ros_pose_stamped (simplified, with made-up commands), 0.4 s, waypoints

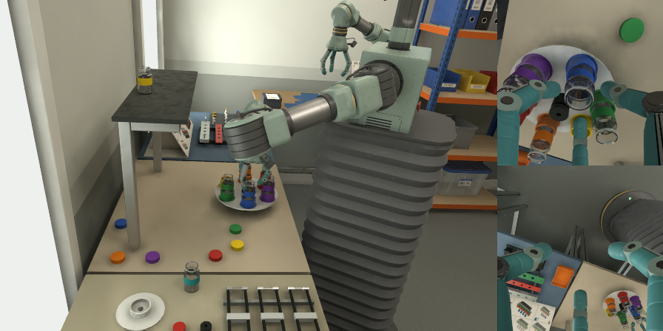R 294 -428 1222, 0 0 -100, -40 92 0, 73, tips 0 -44 146, 39 22 146, -38 22 146. L 366 216 953, 6 -9 -99, 1 100 -8, 51, tips 0 35 146, 29 -17 146, -28 -16 146. Base. Camera -57 1203 1539, 36 -82 -44, -90 -43 7
right_pose: {position: {x: 0.2939, y: -0.4281, z: 1.2217}, orientation: {x: 0.202, y: -0.979, z: -0.001, w: 0.000}}
right_gripper: {position: 0.0727}
right_thumb: {thumb_x: 0.0000, thumb_y: -0.0443, thumb_z: 0.1459}
right_index: {index_x: 0.0386, index_y: 0.0219, index_z: 0.1464}
right_middle: {middle_x: -0.0383, middle_y: 0.0225, middle_z: 0.1460}
left_pose: {position: {x: 0.3663, y: 0.2160, z: 0.9534}, orientation: {x: 0.003, y: 0.999, z: -0.043, w: 0.032}}
left_gripper: {position: 0.0514}
left_thumb: {thumb_x: 0.0000, thumb_y: 0.0348, thumb_z: 0.1464}
left_index: {index_x: 0.0293, index_y: -0.0167, index_z: 0.1462}
left_middle: {middle_x: -0.0283, middle_y: -0.0161, middle_z: 0.1464}
base: {forward: 0.0000, left: 0.0000, turn_left: 0.000}

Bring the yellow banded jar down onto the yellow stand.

right_pose: {position: {x: 0.2939, y: -0.4283, z: 1.2218}, orientation: {x: 0.202, y: -0.979, z: -0.002, w: 0.000}}
right_gripper: {position: 0.0731}
right_thumb: {thumb_x: 0.0000, thumb_y: -0.0450, thumb_z: 0.1460}
right_index: {index_x: 0.0397, index_y: 0.0226, index_z: 0.1464}
right_middle: {middle_x: -0.0382, middle_y: 0.0221, middle_z: 0.1460}
left_pose: {position: {x: 0.4199, y: 0.2440, z: 1.1079}, orientation: {x: -0.019, y: 0.998, z: -0.023, w: 0.054}}
left_gripper: {position: 0.0654}
left_thumb: {thumb_x: 0.0000, thumb_y: 0.0410, thumb_z: 0.1463}
left_index: {index_x: 0.0349, index_y: -0.0201, index_z: 0.1460}
left_middle: {middle_x: -0.0355, middle_y: -0.0205, middle_z: 0.1464}
